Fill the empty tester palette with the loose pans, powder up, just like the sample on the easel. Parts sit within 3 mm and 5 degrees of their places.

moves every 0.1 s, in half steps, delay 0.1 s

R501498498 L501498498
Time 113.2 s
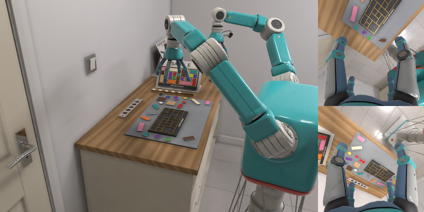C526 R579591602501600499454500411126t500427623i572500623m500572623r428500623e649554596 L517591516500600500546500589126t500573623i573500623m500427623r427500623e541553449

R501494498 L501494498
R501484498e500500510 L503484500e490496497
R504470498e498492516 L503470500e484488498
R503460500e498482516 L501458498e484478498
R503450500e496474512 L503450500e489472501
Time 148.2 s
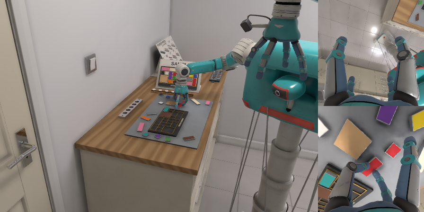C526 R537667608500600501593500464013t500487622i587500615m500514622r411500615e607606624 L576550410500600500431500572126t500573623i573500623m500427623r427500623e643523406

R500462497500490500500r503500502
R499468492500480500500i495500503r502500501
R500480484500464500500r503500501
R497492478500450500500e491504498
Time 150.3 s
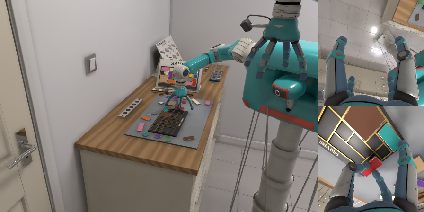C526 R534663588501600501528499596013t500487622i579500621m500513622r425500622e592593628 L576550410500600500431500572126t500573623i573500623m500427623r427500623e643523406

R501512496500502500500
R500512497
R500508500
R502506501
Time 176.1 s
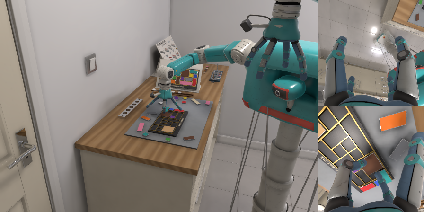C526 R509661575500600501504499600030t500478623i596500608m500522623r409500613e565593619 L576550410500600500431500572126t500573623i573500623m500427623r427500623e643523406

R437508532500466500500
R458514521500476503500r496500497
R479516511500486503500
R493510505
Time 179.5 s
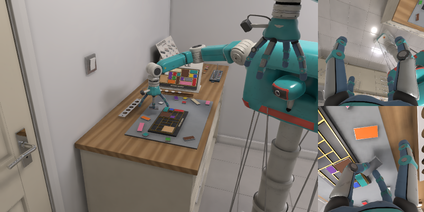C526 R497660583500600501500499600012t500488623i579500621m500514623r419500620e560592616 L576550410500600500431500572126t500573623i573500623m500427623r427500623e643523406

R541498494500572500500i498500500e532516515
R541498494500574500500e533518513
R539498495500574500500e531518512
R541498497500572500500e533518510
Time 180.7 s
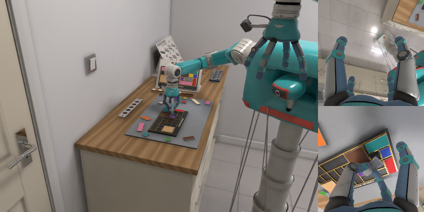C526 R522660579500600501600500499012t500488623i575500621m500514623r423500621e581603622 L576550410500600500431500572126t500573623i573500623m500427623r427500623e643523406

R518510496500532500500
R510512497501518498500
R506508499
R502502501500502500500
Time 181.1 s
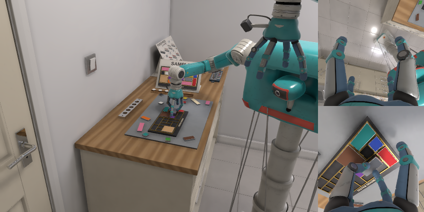C526 R527662578500600501596500473012t500488623i575500621m500514623r423500621e585608621 L576550410500600500431500572126t500573623i573500623m500427623r427500623e643523406

hold
hold
R500502500
R500508500500502500500
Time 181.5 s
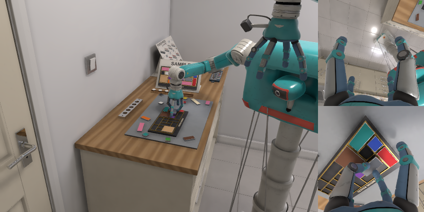C526 R527663578500600501596500472012t500488623i575500621m500514623r423500621e585609621 L576550410500600500431500572126t500573623i573500623m500427623r427500623e643523406

R500508500
R500506500
R500506500
R502504501
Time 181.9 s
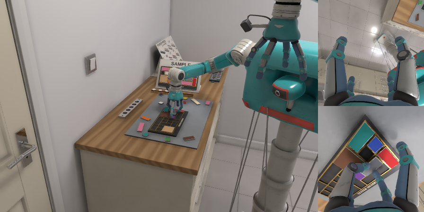C526 R527665578500600501596500471012t500488623i575500621m500514623r423500621e585609620 L576550410500600500431500572126t500573623i573500623m500427623r427500623e643523406

R502502501
hold
hold
Rt500506497i502500500m500491495r500500499
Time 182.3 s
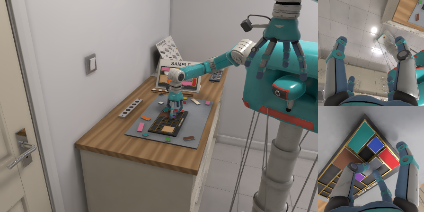C526 R527666578500600501596500471012t500488623i575500621m500514623r423500621e585610620 L576550410500600500431500572126t500573623i573500623m500427623r427500623e643523406

Rt500501498i508500497m500496497r492500495
Rt500496500i514500492m500502500r486500492
Rt500494501i514500491m500504501r485500491
Ri511500492m500505501r489500492
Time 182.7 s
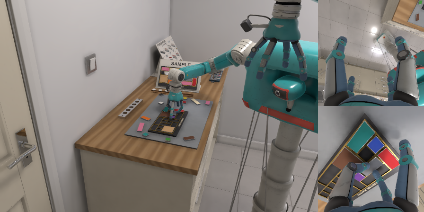C526 R527666578500600501596500471013t500487622i582500619m500514622r416500618e585610620 L576550410500600500431500572126t500573623i573500623m500427623r427500623e643523406

Ri509500493r493500494
R500492500t500499500
R500484500
R506478505t500496500m500504500
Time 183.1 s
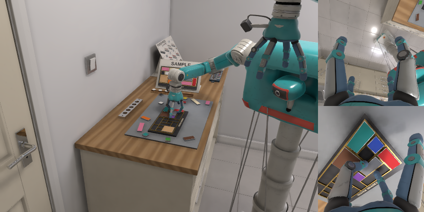C526 R526665578500600501596500471023t500482623i595500610m500518623r405500609e585610620 L576550410500600500431500572126t500573623i573500623m500427623r427500623e643523406

R516474512
R529478525
R543488539499498502500
R557496550
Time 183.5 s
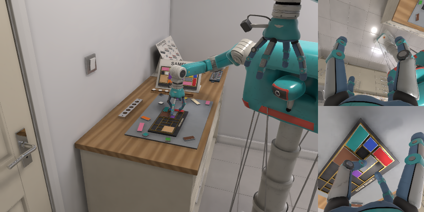C526 R530661581500600501596500471030t500478623i596500609m500522623r404500609e589607622 L576550410500600500431500572126t500573623i573500623m500427623r427500623e643523406

R568498559500498500500
R573498563e602488507
R574498564500498500500e611516486
R576500565500496500500e616534466
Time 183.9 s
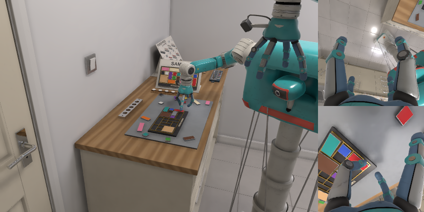C526 R543661592500600501596500473031t500478623i596500609m500522623r404500609e607603626 L576550410500600500431500572126t500573623i573500623m500427623r427500623e643523406

R576500565e607526462
R576498565501498498500e599520456
R576498565501498498500e590520451
R574500564e579518448
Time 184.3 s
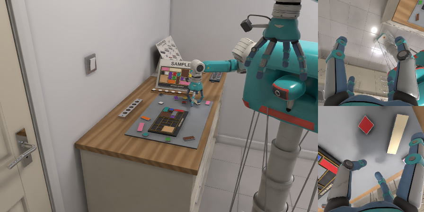C526 R559661606500600500597501475031t500478623i596500609m500522623r404500609e631608618 L576550410500600500431500572126t500573623i573500623m500427623r427500623e643523406

R574500564500498500500e570522443
R569500557500496500500e557518448
R558504549e539518457
R541508535e523516467
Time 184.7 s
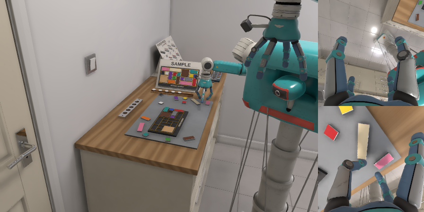C526 R575661619499600500597501476031t500478623i596500609m500522623r404500609e646612606 L576550410500600500431500572126t500573623i573500623m500427623r427500623e643523406

R525512520e512510479
R513510510e505504491
R505504504
R502500501
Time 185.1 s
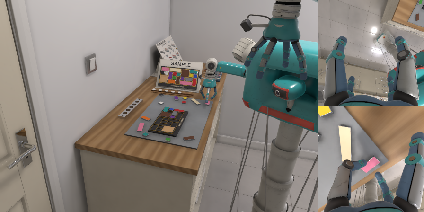C526 R581663624500600501597501477031t500478623i596500609m500522623r404500609e650614601 L576550410500600500431500572126t500573623i573500623m500427623r427500623e643523406

hold
hold
R502506491
R502512484500502500500
R501514486
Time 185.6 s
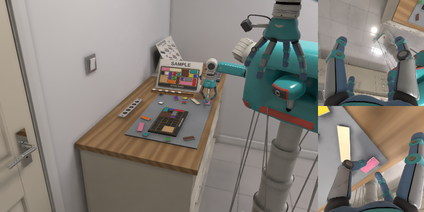C526 R581664624500600501597500477031t500478623i596500609m500522623r404500609e650615601 L576550410500600500431500572126t500573623i573500623m500427623r427500623e643523406

R499514494
R500514500
R502512501
R502508501
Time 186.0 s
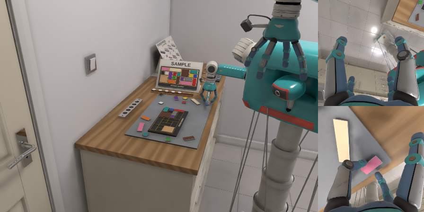C526 R581667622500600501597501476031t500478623i596500609m500522623r404500609e650616599 L576550410500600500431500572126t500573623i573500623m500427623r427500623e643523406

R500504500
hold
hold
Rt500505500m500496500
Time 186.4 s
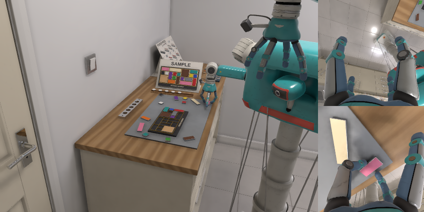C526 R581669622500600501597500476031t500478623i596500609m500522623r404500609e650617598 L576550410500600500431500572126t500573623i573500623m500427623r427500623e643523406

Rt500506500m500495500
Rt500506500m500495500
Rt500506500m500495500
Rt500506500m500495500
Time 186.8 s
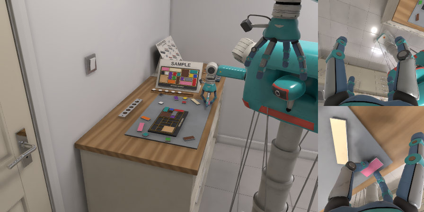C526 R581669622500600501597501476021t500483624i596500609m500518623r404500609e650617598 L576550410500600500431500572126t500573623i573500623m500427623r427500623e643523406

Rt500502499m500498499
R502500501t500505497i498500502m500493496r502500502
Rt500506496i495500504m500491495r504500504
Rt500507497m500490496r505500504
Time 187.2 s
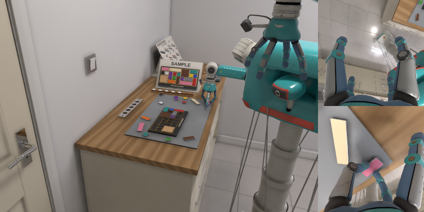C526 R581669622500600501597501476013t500488622i595500609m500515622r405500609e650617599 L576550410500600500431500572126t500573623i573500623m500427623r427500623e643523406

Rt500506497i495500504m500490496r505500504
R500498500t500507497i495500504m500489495r505500504
R500494500i495500504r505500504
R500486500i494500504r506500504
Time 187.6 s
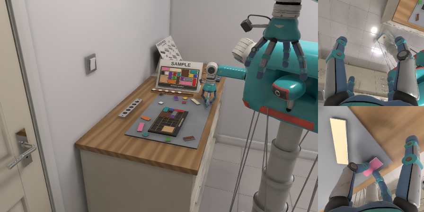C526 R581669622500600501597500476013t500488623i589500614m500514622r410500614e650617598 L576550410500600500431500572126t500573623i573500623m500427623r427500623e643523406

R500472500i494500504
R500462500i494500503r503500502
R491464493i495500503r504500502
R481470482i495500502r504500502
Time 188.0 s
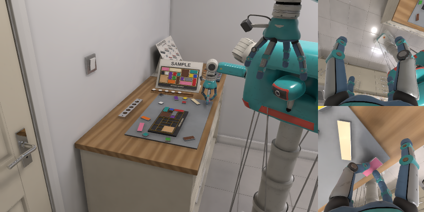C526 R581663622500600501597501476013t500488623i582500619m500514622r416500618e651615600 L576550410500600500431500572126t500573623i573500623m500427623r427500623e643523406

R466482466498502499500i495500502
R453492450r504500502e458530508
R439498439
R432498431
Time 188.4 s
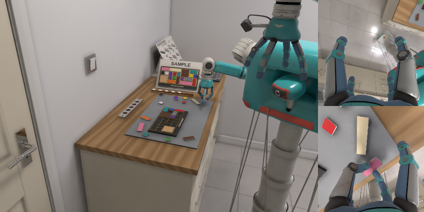C526 R573660613500600500597500475013t500488623i577500621m500514622r421500620e645617603 L576550410500600500431500572126t500573623i573500623m500427623r427500623e643523406

R431498430i499500501r503500501e430516531
R429498429e425490550
R429498429500502500500e415482553
R430496427e405488542
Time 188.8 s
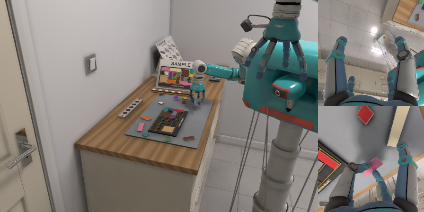C526 R558660598500600501597500475013t500488623i576500622m500514622r424500622e630621609 L576550410500600500431500572126t500573623i573500623m500427623r427500623e643523406

R430496427e398484539
R430498427e389474534
R429498429e384466528
R431496430499502502500e383472512
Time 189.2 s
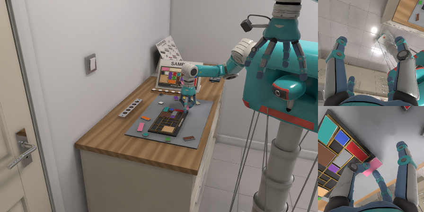C526 R543660583501600501597500474013t500488623i576500622m500514622r424500622e608616618 L576550410500600500431500572126t500573623i573500623m500427623r427500623e643523406

R430496427e382478498
R431498425e389494479
R432498428
R430496427e402502456
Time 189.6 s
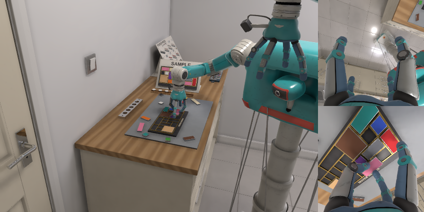C526 R528660567500600501596500473013t500488623i576500622m500514622r424500622e583612618 L576550410500600500431500572126t500573623i573500623m500427623r427500623e643523406

R430496427e403492454
R432496428e411498448
R433498427498502499500
R435496428
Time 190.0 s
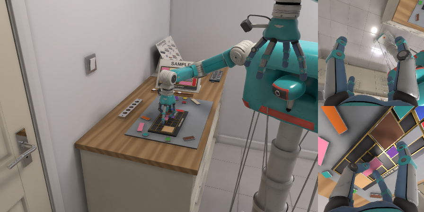C526 R513660552500600501596500473013t500488623i576500622m500514622r424500622e562612608 L576550410500600500431500572126t500573623i573500623m500427623r427500623e643523406

R443500440
R456506453
R474512469
R485512483
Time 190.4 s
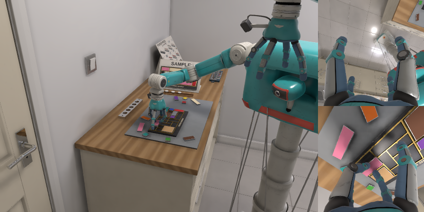C526 R501661540501600501596499472013t500488623i576500622m500514622r424500622e549614595 L576550410500600500431500572126t500573623i573500623m500427623r427500623e643523406

R494508495
hold
hold
hold
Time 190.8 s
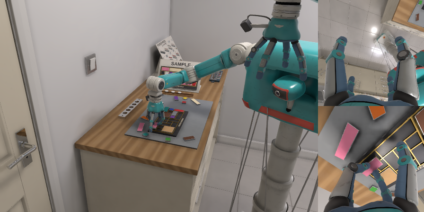C526 R500663539501600501596499472013t500488623i576500622m500514622r424500622e548615592 L576550410500600500431500572126t500573623i573500623m500427623r427500623e643523406

hold
hold
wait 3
R495502506502502501500
R491506511500506503500
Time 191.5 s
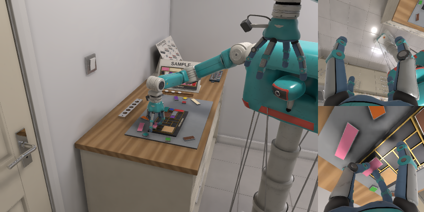C526 R500663539501600501596500472013t500488623i576500622m500514622r424500622e548615592 L576550410500600500431500572126t500573623i573500623m500427623r427500623e643523406

R494508508
R498508503
R500506500
R502504501
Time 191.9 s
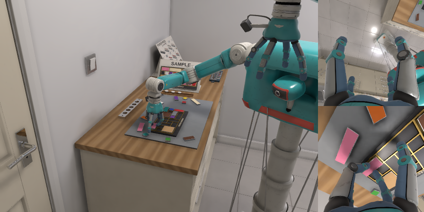C526 R498665540499600501595501470013t500488623i576500622m500514622r424500622e548616592 L576550410500600500431500572126t500573623i573500623m500427623r427500623e643523406

hold
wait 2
Rt500506497i502500499m500491496r498500499
Rt500501498i510500495m500496498r491500495
Rt500496500i515500491m500502500r486500492
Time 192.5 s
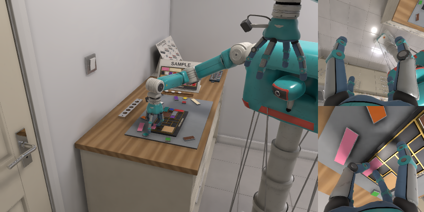C526 R498666540499600501595501470013t500488623i577500622m500514622r423500621e548616592 L576550410500600500431500572126t500573623i573500623m500427623r427500623e643523406

Rt500494501i513500491m500504501r484500490
Rt500494501i510500493m500505501r487500491
Rt500497501i508500493
R500492500t500499500
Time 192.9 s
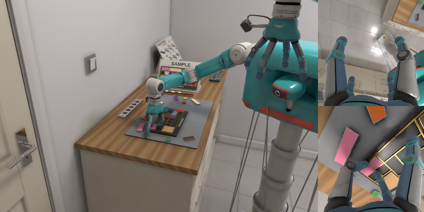C526 R498666540499600501595501470021t500483623i591500613m500517623r407500612e548616592 L576550410500600500431500572126t500573623i573500623m500427623r427500623e643523406

R500482500
R494474501500498500500t500496500i502500498m500504500
R486472502500494500500t500496500i502500498
R471476505500488500500i502500498
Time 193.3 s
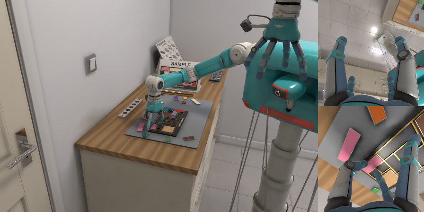C526 R497663540499600501596501471027t500480623i593500611m500520623r404500609e548615592 L576550410500600500431500572126t500573623i573500623m500427623r427500623e643523406

R452486506500480500500
R445498505500476500500i502500498
R445506505500476500500i504500496
R458512505500482500500
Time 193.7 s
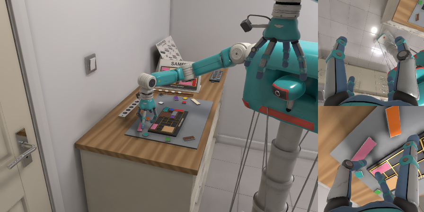C526 R487661541500600501599500485031t500478623i591500613m500522623r404500609e543611589 L576550410500600500431500572126t500573623i573500623m500427623r427500623e643523406

R473516505500488500500
R489516501
hold
hold
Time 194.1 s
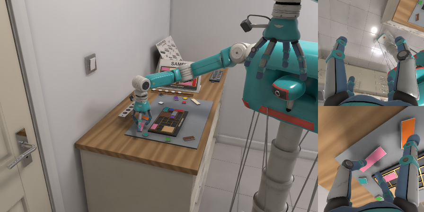C526 R482664542500600501600500492031t500478623i592500612m500522623r404500609e540611585 L576550410500600500431500572126t500573623i573500623m500427623r427500623e643523406

hold
R499496504
R496494505
R496494505
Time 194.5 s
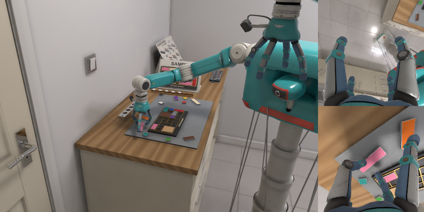C526 R482664542500600501600500492031t500478623i592500612m500522623r404500609e540611585 L576550410500600500431500572126t500573623i573500623m500427623r427500623e643523406

R496496505
R496496505
hold
hold
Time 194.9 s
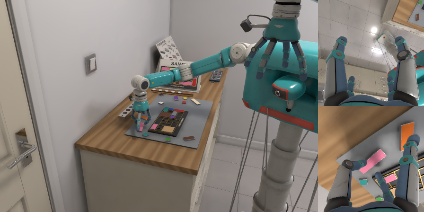C526 R481664543500600501600500492031t500478623i592500612m500522623r404500609e539610585 L576550410500600500431500572126t500573623i573500623m500427623r427500623e643523406

hold
R500510503e505512494
R502522504
R502524504
R502516501
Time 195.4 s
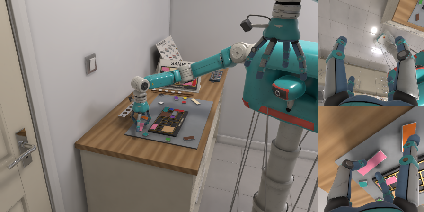C526 R481666543500600501600500492031t500478623i592500612m500522623r404500609e540612584 L576550410500600500431500572126t500573623i573500623m500427623r427500623e643523406

R502506501
R502502501
hold
hold
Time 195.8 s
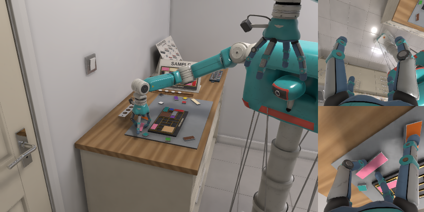C526 R481669543500600501600500492031t500478623i592500612m500522623r404500609e540613584 L576550410500600500431500572126t500573623i573500623m500427623r427500623e643523406

Rt500505500m500496500
Rm500495500
Rt500505500
Rt500505500m500495500
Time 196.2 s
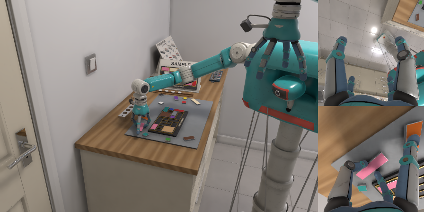C526 R481669543500600501600500492023t500482623i592500612m500519623r404500609e540613584 L576550410500600500431500572126t500573623i573500623m500427623r427500623e643523406

Rt500505500m500495500
Rt500501499m500499499
Rt500504498i503500497m500494497
Rt500506496i501500499m500491495r503500502
Ri499500500r504500504
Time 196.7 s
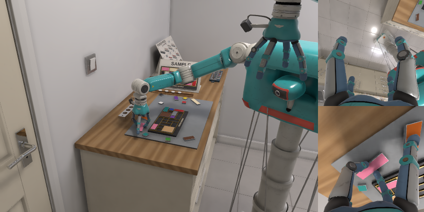C526 R481669543500600501600500492018t500485623i592500612m500516623r404500609e540613584 L576550410500600500431500572126t500573623i573500623m500427623r427500623e643523406

Rt500504498i498500501m500493497r505500504
Rt500505498i498500502m500492497r505500504
R500492500t500506498i498500501m500491496r505500504
R500484500i499500501r506500504
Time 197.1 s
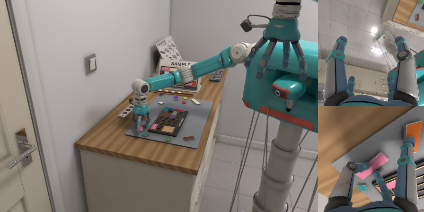C526 R481669543500600501600500492013t500487622i588500616m500514622r409500613e540613584 L576550410500600500431500572126t500573623i573500623m500427623r427500623e643523406

R500472500t500506497i498500501r506500504
R503462502i496500502r505500503
R512460507i497500502r505500503
R524466514500502500500i496500502r505500503
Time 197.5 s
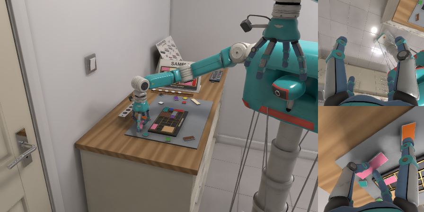C526 R481665543500600501600500492013t500487622i585500617m500513622r415500617e540611585 L576550410500600500431500572126t500573623i573500623m500427623r427500623e643523406

R539480525500506500500i496500502
R555492533500506500500
R571498543500508500500i497500501e550502562
R580496548500510500500i497500501r501500500e560502566
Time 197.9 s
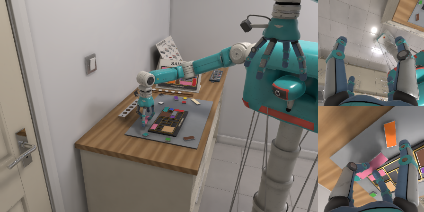C526 R489660548500600501599501489013t500487622i580500620m500513622r420500620e545609593 L576550410500600500431500572126t500573623i573500623m500427623r427500623e643523406

R584498548498510499500i497500501
R582498547498510499500
R582498547500510500500i498500501r502500501
R582498547500508500500
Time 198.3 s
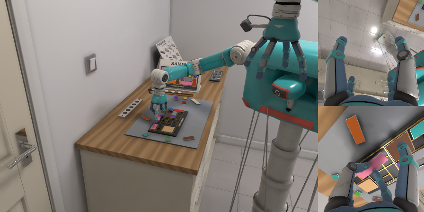C526 R504660556500600500599500483013t500487622i577500621m500513622r422500621e559608607 L576550410500600500431500572126t500573623i573500623m500427623r427500623e643523406

R584498548501508498500e578496549
R582498547501510498500
R570502540500508500500
R554506532500506500500
